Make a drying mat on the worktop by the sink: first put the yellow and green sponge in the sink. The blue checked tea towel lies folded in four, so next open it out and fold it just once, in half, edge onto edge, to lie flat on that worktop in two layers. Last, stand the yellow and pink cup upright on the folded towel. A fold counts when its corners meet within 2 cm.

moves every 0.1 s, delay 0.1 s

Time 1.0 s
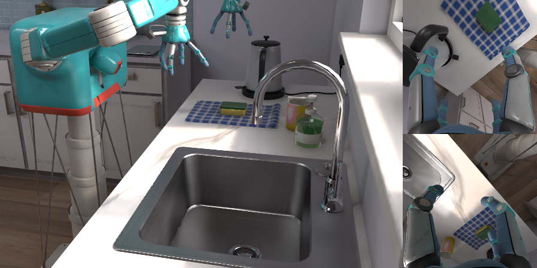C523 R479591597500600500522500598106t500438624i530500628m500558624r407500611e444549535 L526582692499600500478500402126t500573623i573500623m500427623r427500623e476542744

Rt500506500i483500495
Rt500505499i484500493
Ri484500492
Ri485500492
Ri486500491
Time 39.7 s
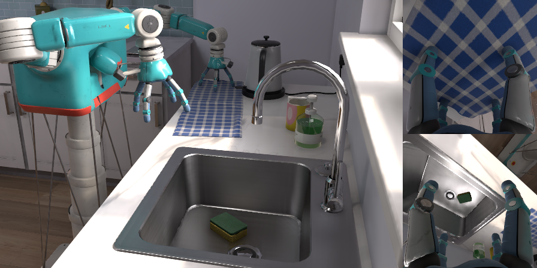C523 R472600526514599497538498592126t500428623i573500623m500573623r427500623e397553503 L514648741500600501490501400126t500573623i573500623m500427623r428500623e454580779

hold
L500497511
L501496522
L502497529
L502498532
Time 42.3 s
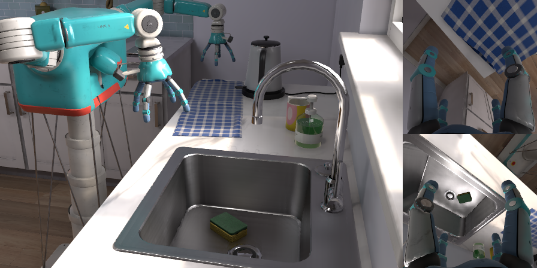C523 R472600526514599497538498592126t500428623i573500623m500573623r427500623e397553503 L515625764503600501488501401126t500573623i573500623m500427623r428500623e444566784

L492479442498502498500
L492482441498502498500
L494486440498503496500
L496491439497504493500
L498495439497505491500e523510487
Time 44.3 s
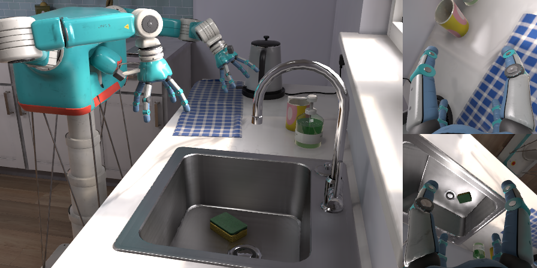C523 R472600526514599497538498592126t500428623i573500623m500573623r427500623e397552503 L537619648559575471458498409126t500573623i573500623m500427623r428500623e487589732

L538503470495504489500
L538504470495503488500
L536503472496503489500
L522501483497502493500
L508499495
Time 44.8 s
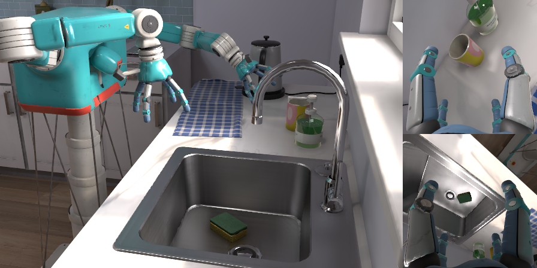C523 R472601526514599497538498592126t500428623i573500623m500573623r427500623e397552503 L557621632570560462452500412126t500573623i573500623m500427623r428500623e488593718

hold
L499498501500500500500
hold
Li504500498r496500498
Li511500494r488500494
Li516500491r488500494
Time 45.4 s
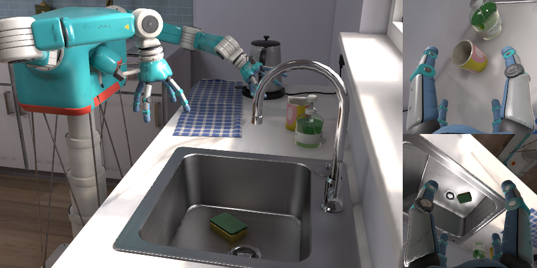C523 R472600526514599497538498592126t500428623i573500623m500573623r427500623e397552503 L558621631571559461452500412126t500573623i574500623m500427623r426500622e488593718

Li515500491r482500488
Li514500491r485500489
Li510500493r490500492
Lr495500496
hold
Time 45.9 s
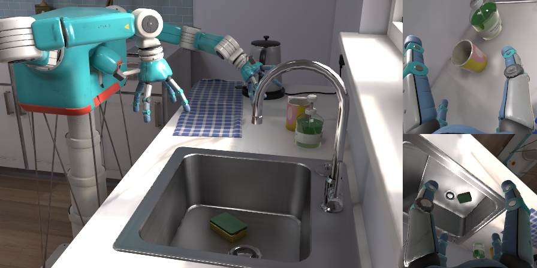C523 R472600526514599497538498592126t500428623i573500623m500573623r427500623e397552503 L558621631571559461452500412126t500573623i595500610m500427623r406500610e488593718

L500499500t500496500m500504500r498500499
L507502496t500488500m500512500
L515505491m500512500
L519506488t500490500m500511500
L519506489t500493500m500504500
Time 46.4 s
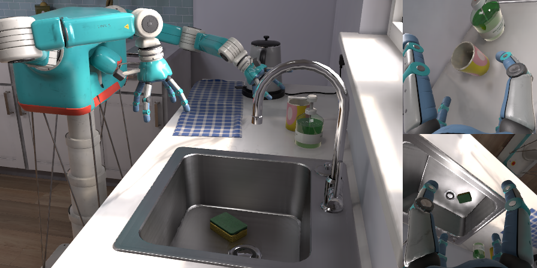C523 R472601526514599497538498592126t500428623i573500623m500573623r427500623e397552503 L563623628571559461452500412107t500560623i595500610m500440623r403500608e488593711

L519505490t500495500m500504500
L519505490t500500501m500501500
L517505490i500500499m500508500r502500501
L516506490t500501500i502500498m500502500r501500500
L515506492i502500498m500502500
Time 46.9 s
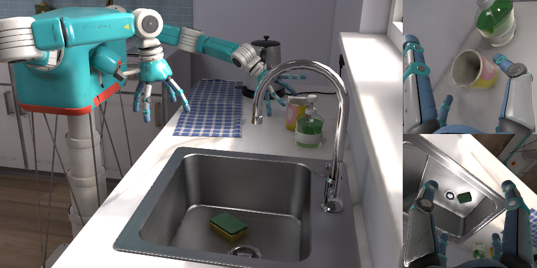C523 R472600526514599497538498592126t500428623i573500623m500573623r427500623e397552503 L573627622570559461452500412098t500558624i593500611m500446623r406500610e487591697

L513505493t500494499i501500499m500507500r501500501
L512505493t500499499i503500498m500502500r498500499
L511504494t500499499m500499499
L506502497m500496500e490495472
Le497500491
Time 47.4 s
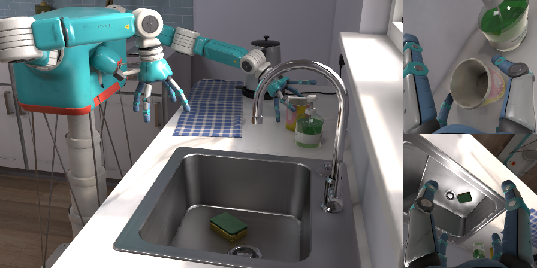C523 R472601525514599497538498592126t500428623i573500623m500573623r427500623e397553503 L579631619570559461451499413095t500555623i595500609m500447623r403500608e482588680

Lm500498500
hold
Lt500495500m500503500
Lt500487500m500511500
Lm500512500
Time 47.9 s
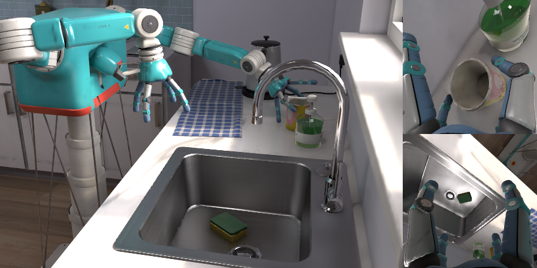C523 R472600526514599497538498592126t500428623i573500623m500573623r427500623e397553503 L580631619570559461452500412088t500550623i596500609m500448623r403500608e482588679

Lm500512500
Lt500507500m500501500
Lt500503500i499500501m500505499r501500501
Lt500496500i495500504m500513498r504500503
Lt500483498m500524495r507500505
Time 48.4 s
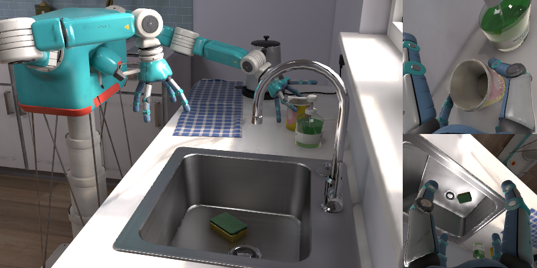C523 R472600526514599497538498592126t500428623i573500623m500573623r427500623e397553503 L580631619570559461452500412074t500547623i595500610m500459623r405500609e482588680

Li495500504
Lt500483497i495500504m500521495r505500504
Li495500504m500521495r506500504
Li494500504
Li494500504r506500504
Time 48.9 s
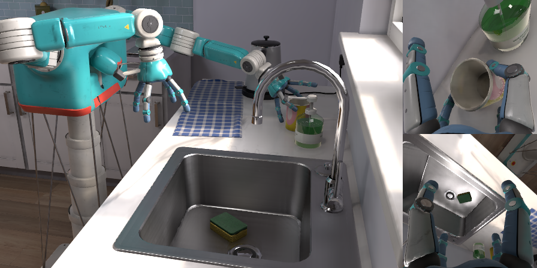C523 R472601526514599497538498592126t500428623i573500623m500573623r427500623e397553503 L580631619570559461452500412070t500544623i587500616m500461623r414500616e482589680

Li494500504m500522494r506500503
Li494500503r506500503
Li495500503r506500503
hold
Li496500502r503500502
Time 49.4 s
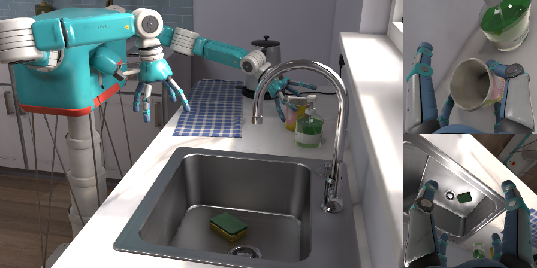C523 R472600526514599497538498592126t500428623i573500623m500573623r427500623e397553503 L580631619570559461452500412070t500544623i580500620m500461623r422500620e482589679

Li498500501r503500502
hold
L499497500
hold
hold
L495490501
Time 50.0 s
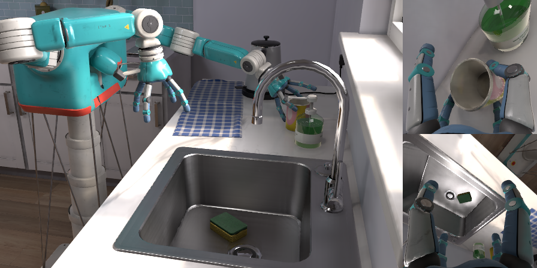C523 R472601526514599497538498592126t500428623i573500623m500573623r427500623e397553503 L580631619570559461452500412070t500544623i578500621m500461623r423500621e482588679

L490482502
L487479505
L482475505
L477472505
L467476508500502500500
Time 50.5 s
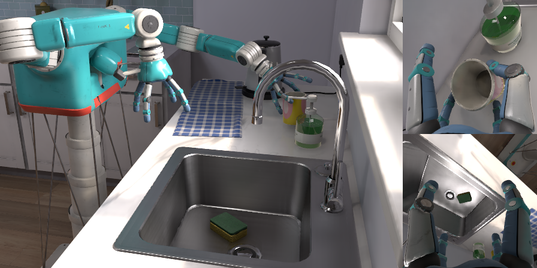C523 R472601526514599497538498592126t500428623i573500623m500573623r427500623e397553503 L574621621571559461452500412070t500544623i578500621m500461623r424500622e488587698

L458483511500504500500
L452490513500505500500
L449495512500506500500
L447498512500506500500
L447498513500506500500
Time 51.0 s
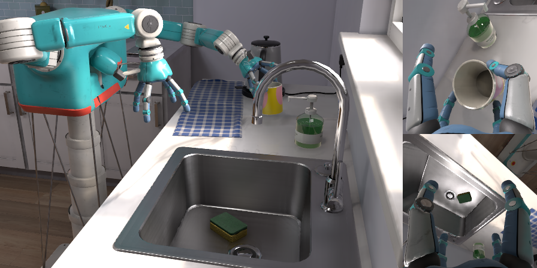C523 R472601526514599497538498592126t500428623i573500623m500573623r427500623e397553503 L550615627568559456446500416070t500544623i578500621m500461623r424500622e489590721

L447498513500506501500
L447497513500506501500
L447497513500506500500
L448498513500506500500
L449500512500507500500e493503520
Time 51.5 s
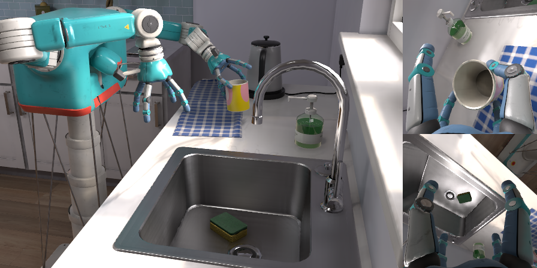C523 R472601526514599497538498592126t500428623i573500623m500573623r427500623e397553503 L523615635563559450438500422070t500544623i578500621m500461623r424500622e485592735

L453503512500506501500e493504518
L467511508500504501500e494508511
L483520504e494515506
L493525501e494518503
L498523500e495516501
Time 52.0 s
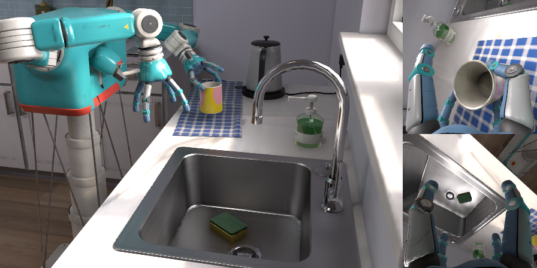C523 R472601526514599497538498592126t500428623i573500623m500573623r427500623e397553503 L506622639559559445432500427070t500544623i578500621m500461623r424500622e482598741

L499514500e497509501
L499504500e499503501
hold
hold
hold
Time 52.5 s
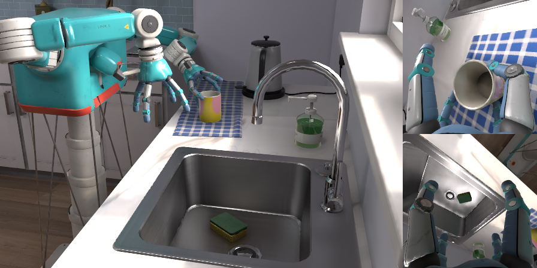C523 R472600526514599497538498592126t500428623i573500623m500573623r427500623e397553503 L505627639559559445432500427070t500544623i578500621m500461623r424500622e481600741

L499500500
L499503500
L499505500
L499498500
hold
L499498501
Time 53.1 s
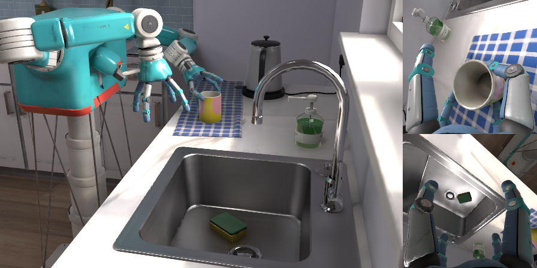C523 R472600526514599497538498592126t500428623i573500623m500573623r427500623e397553503 L506627639559560445432500427070t500544623i578500621m500461623r424500622e481600741

hold
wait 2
L499499500t500487498i499500500m500518496
Lt500495500m500507499
Lt500501500i501500500m500499500r499500500
Lt500502500i501500500m500498500r499500500
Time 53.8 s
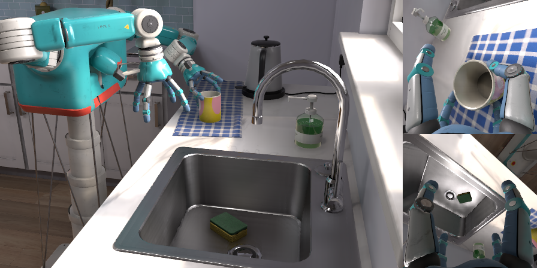C523 R472600526514599497538498592126t500428623i573500623m500573623r427500623e397553503 L505628639559559445432500427072t500545623i577500621m500460623r424500622e481600741

Lt500503500m500497500r501500500
Lt500504500m500496500r501500500
Lt500510500i508500495m500487500r492500495
Lt500513500i513500492m500483500r488500493
Lt500509500i513500491m500486500r486500492
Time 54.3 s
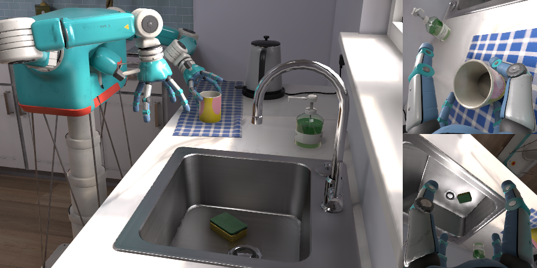C523 R472600526514599497538498592126t500428623i573500623m500573623r427500623e397553503 L505628639559559445432500427093t500555623i584500618m500448623r418500619e481600741

Li509500493r489500493
Lr491500493
Li506500495
Lr497500497
Li507500494r497500497
